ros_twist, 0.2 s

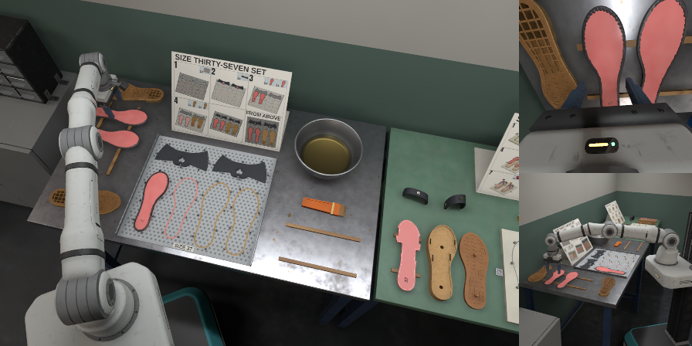R 808 -148 906, -1 -1 -100, -84 55 0, 74. Base. Camera -272 -312 2105, 45 -18 -88, -37 -93 0

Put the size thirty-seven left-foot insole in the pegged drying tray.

twist: {linear: {x: 0.000, y: 0.014, z: -0.011}, angular: {x: 0.00, y: 0.00, z: 0.00}}
gripper: {position: 0.074}
cmd_vel: {linear: {x: 0.000, y: 0.000}, angular: {z: 0.00}}
